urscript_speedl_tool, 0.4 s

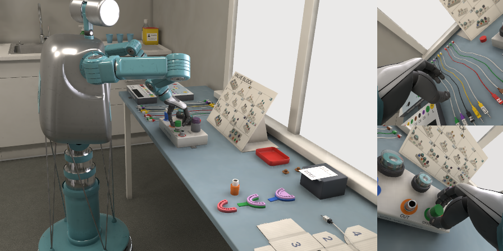R -28 626 1658, 0 100 0, 100 0 7, 37, tips 15 21 125, 24 72 125, 7 72 125. L -177 551 2076, 0 100 0, -93 0 -37, 34, tips 15 -22 124, 24 -72 125, 6 -71 125. Base. Camera 716, 1 36 93, 100 -3 0

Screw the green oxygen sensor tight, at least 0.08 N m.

speedl(in_tool([-0.001, 0.001, 0.003, 0.01, -0.01, -1.97]), a=5) # right
rq_move(159) # right
set_thumb([0.000, 0.004, 0.000]) # right
set_index([0.000, 0.000, 0.000]) # right
set_middle([0.000, 0.000, 0.000]) # right
speedl(in_tool([0.000, 0.000, 0.000, 0.00, 0.00, 0.00]), a=5) # left
rq_move(165) # left
set_thumb([0.000, 0.000, 0.000]) # left
set_index([0.000, 0.000, 0.000]) # left
set_middle([0.000, 0.000, 0.000]) # left
set_base([0.000, 0.000, 0.000])
